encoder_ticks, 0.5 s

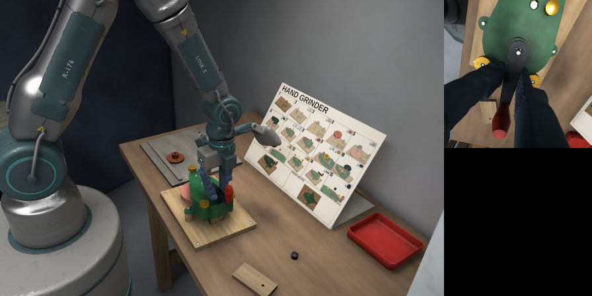R joints 26 26 128 -2 26 84, 403 -189 123, -1 -1 -100, 94 -33 0, 20. Torso joints 257. Base. Camera -213 -674 759, 66 52 -54, 62 -78 1
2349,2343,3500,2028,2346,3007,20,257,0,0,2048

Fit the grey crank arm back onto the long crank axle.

2360,2343,3509,2068,2327,2960,10,257,0,0,2048
